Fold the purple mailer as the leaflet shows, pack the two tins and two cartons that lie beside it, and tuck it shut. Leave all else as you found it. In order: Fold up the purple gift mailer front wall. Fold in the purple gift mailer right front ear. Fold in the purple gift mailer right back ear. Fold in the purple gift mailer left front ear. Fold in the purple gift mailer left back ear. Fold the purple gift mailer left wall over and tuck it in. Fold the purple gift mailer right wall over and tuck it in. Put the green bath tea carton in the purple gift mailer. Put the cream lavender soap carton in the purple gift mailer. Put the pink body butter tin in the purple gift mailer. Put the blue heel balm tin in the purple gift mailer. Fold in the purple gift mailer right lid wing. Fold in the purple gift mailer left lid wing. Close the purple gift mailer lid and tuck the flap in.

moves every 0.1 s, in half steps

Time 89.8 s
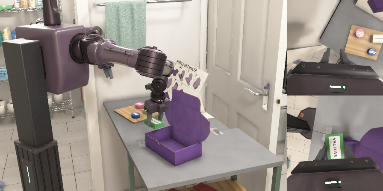C519 R505652599486597519582500558053e502560519 L440629732519595526567507426031e356547715

R562502413498506499500
R562504413
R561504415498504499500
R559506418
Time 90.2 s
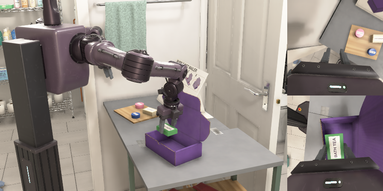C519 R519652580487597519583500555053e491561510 L440629732519595526567507426031e356547715

R554512429501502498500
R543514444e489500492
R524510467e493504496
hold
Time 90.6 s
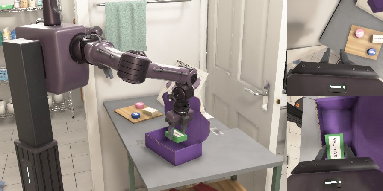C519 R527654570488597520584500555053e487561508 L440629732519595526567507426031e356547715

hold
R498502499
hold
hold
hold
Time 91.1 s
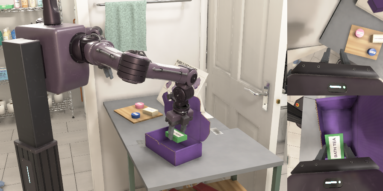C519 R527654570488597519584500555053e487561508 L440629732519595526567507426031e356547715

R499504502
hold
hold
hold
R499524497
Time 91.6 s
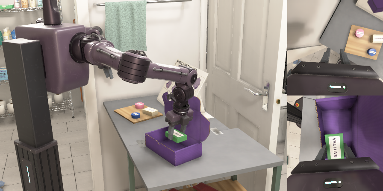C519 R527654570488597519584500555053e488561508 L440629732519595526567507426031e356547715

R499548497
R501564498
R502568501
R500560500
